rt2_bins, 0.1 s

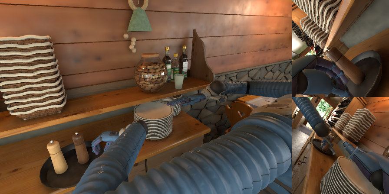R 429 206 1130, 2 44 -90, 42 81 41, 31, tips 62 120 84, 27 161 111, 4 173 117, -18 163 112. L 485 696 1040, 22 45 -87, -39 -77 -50, 26, tips 15 -21 144, 23 -62 142, 6 -62 142, -11 -62 138. Camera -116 731 1558, 83 -40 -39, -45 -89 -4

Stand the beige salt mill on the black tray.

0 128 128 128 128 128 128 186 128 128 128 128 128 128 128 128 128 128 128 128 128 128 128 128 128 128 198 128 128 128 128 128 128 128 128 128 128 128 128
